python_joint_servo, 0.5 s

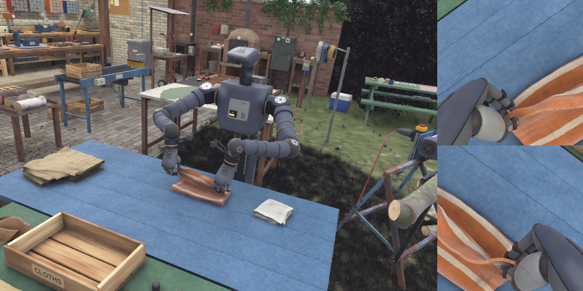R joints 66 30 -66 82 68 -83 44, 575 -116 879, -46 14 -88, 89 11 -45, 0, tips 17 36 122, 21 47 125, 5 44 123, -12 46 122, -28 49 109. L joints 65 27 -61 77 65 -86 43, 593 115 883, -45 -16 -88, -89 8 45, 1, tips 16 -41 123, 21 -58 125, 4 -57 124, -12 -53 122, -28 -55 109. Torso joints 670. Base. Camera 1811 585 1621, -86 -35 -38, -41 91 9
right.servo_j([1.157, 0.532, -1.153, 1.426, 1.194, -1.456, 0.774])
right.gripper.move(0.000)
right.move_thumb(0.017, 0.036, 0.122)
right.move_index(0.021, 0.047, 0.125)
right.move_middle(0.005, 0.044, 0.123)
right.move_ring(-0.012, 0.046, 0.122)
right.move_little(-0.028, 0.049, 0.109)
left.servo_j([1.134, 0.477, -1.069, 1.344, 1.143, -1.494, 0.746])
left.gripper.move(0.001)
left.move_thumb(0.016, -0.041, 0.123)
left.move_index(0.021, -0.058, 0.125)
left.move_middle(0.004, -0.057, 0.124)
left.move_ring(-0.012, -0.053, 0.122)
left.move_little(-0.028, -0.055, 0.109)
torso.move(0.670)
base.move(0.000, 0.000, 0.000)

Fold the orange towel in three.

right.servo_j([1.192, 0.383, -1.164, 1.083, 1.291, -1.559, 0.647])
right.move_thumb(0.020, 0.070, 0.104)
right.move_index(0.018, 0.025, 0.112)
right.move_middle(0.005, 0.035, 0.118)
left.servo_j([1.185, 0.316, -1.086, 0.961, 1.219, -1.575, 0.598])
left.gripper.move(0.000)
left.move_thumb(0.017, -0.057, 0.117)
left.move_index(0.021, -0.048, 0.121)
left.move_middle(0.005, -0.053, 0.123)
